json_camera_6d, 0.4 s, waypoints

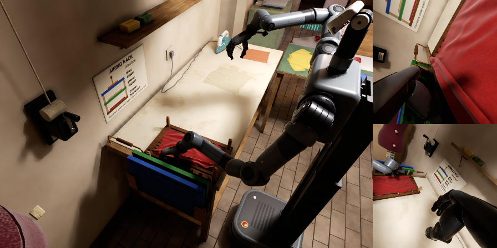R 279 -377 1305, -1 72 69, -99 8 -9, 40, tips 17 19 124, 26 75 125, 6 75 125, -15 75 121. L -102 217 1245, -20 92 35, 93 29 -23, 70, tips 17 12 122, 29 -105 124, 6 -44 75, -13 -40 67. Base. Camera 1885, 0 -72 -69
{"right": {"position": [0.279, -0.377, 1.305], "rotation": [0.118, 0.685, -0.719, -0.993, 0.077, -0.089], "gripper": 0.040, "thumb": [0.017, 0.019, 0.124], "index": [0.026, 0.075, 0.125], "middle": [0.006, 0.075, 0.125], "ring": [-0.015, 0.075, 0.121]}, "left": {"position": [-0.102, 0.217, 1.245], "rotation": [0.310, -0.275, 0.910, 0.929, 0.291, -0.228], "gripper": 0.070, "thumb": [0.017, 0.012, 0.122], "index": [0.029, -0.105, 0.124], "middle": [0.006, -0.044, 0.075], "ring": [-0.013, -0.040, 0.067]}, "base": [0.000, 0.000, 0.000]}

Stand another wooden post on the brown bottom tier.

{"right": {"position": [0.279, -0.377, 1.305], "rotation": [0.118, 0.685, -0.719, -0.993, 0.077, -0.089], "gripper": 0.040, "thumb": [0.017, 0.019, 0.124], "index": [0.026, 0.075, 0.125], "middle": [0.006, 0.075, 0.125], "ring": [-0.015, 0.075, 0.121]}, "left": {"position": [-0.102, 0.217, 1.245], "rotation": [0.309, -0.275, 0.911, 0.929, 0.291, -0.227], "gripper": 0.066, "thumb": [0.018, 0.008, 0.122], "index": [0.029, -0.105, 0.124], "middle": [0.006, -0.044, 0.074], "ring": [-0.013, -0.040, 0.066]}, "base": [0.000, 0.000, 0.000]}
